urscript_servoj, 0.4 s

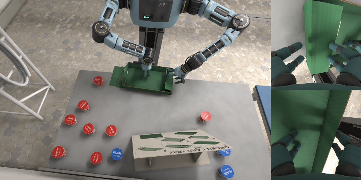R joints 83 18 -108 102 -87 77 75, 328 -26 880, -24 -8 -97, -96 -14 25, 84, tips 19 -50 131, 19 50 131, -19 50 131, -19 -49 131. L joints 90 62 -115 114 -80 49 -48, 407 163 901, -2 -43 -90, -2 -90 43, 57, tips 19 36 119, 19 -37 119, -19 -37 119, -19 37 119. Torso joints 747. Base. Camera 1021 -24 1799, -49 -5 -87, -11 99 1
servoj([1.4542, 0.3084, -1.8928, 1.7782, -1.5238, 1.3499, 1.3032]) # right
rq_move(63) # right
set_thumb([0.019, -0.050, 0.131]) # right
set_index([0.019, 0.050, 0.131]) # right
set_middle([-0.019, 0.050, 0.131]) # right
set_ring([-0.019, -0.049, 0.131]) # right
servoj([1.5750, 1.0766, -2.0129, 1.9827, -1.3979, 0.8471, -0.8418]) # left
rq_move(126) # left
set_thumb([0.019, 0.036, 0.119]) # left
set_index([0.019, -0.037, 0.119]) # left
set_middle([-0.019, -0.037, 0.119]) # left
set_ring([-0.019, 0.037, 0.119]) # left
set_torso([0.747])
set_base([0.000, 0.000, 0.0000])

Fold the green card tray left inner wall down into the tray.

servoj([1.4625, 0.2826, -1.9107, 1.7452, -1.5349, 1.3967, 1.0534]) # right
rq_move(62) # right
set_index([0.019, 0.051, 0.131]) # right
set_ring([-0.019, -0.050, 0.131]) # right
servoj([1.5895, 0.9660, -2.0482, 1.9489, -1.5136, 0.9003, -0.7237]) # left
rq_move(133) # left
set_thumb([0.019, 0.034, 0.117]) # left
set_index([0.019, -0.034, 0.117]) # left
set_middle([-0.019, -0.034, 0.117]) # left
set_ring([-0.019, 0.034, 0.118]) # left
set_base([0.000, 0.000, 0.0003])
